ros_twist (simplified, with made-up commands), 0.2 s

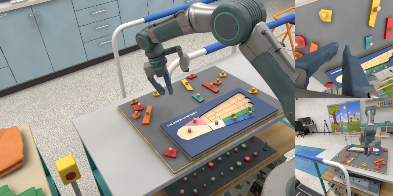R 641 83 880, -14 -19 -97, -56 -80 24, 17. Base. Camera -133 571 1508, 73 -36 -58, -51 -85 -11

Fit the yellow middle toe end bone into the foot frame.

twist: {linear: {x: 0.197, y: 0.044, z: -0.003}, angular: {x: 0.00, y: 0.00, z: 0.36}}
gripper: {position: 0.017}
cmd_vel: {linear: {x: 0.000, y: 0.000}, angular: {z: 0.00}}
